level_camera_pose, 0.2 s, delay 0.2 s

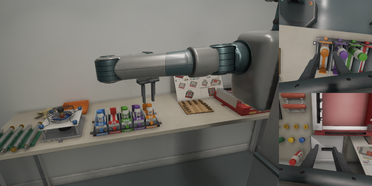R 825 429 1352, 1 100 4, -100 1 -4, 49. L 32 432 934, 0 100 0, -91 -1 -41, 49. Base. Camera 601, -2 38 93, 100 6 0
R706607588501600504400501496049 L508608484500600500409499459049 B500500500

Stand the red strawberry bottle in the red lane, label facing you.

R732612611502599511401501513049 L490607491500600500418500442049
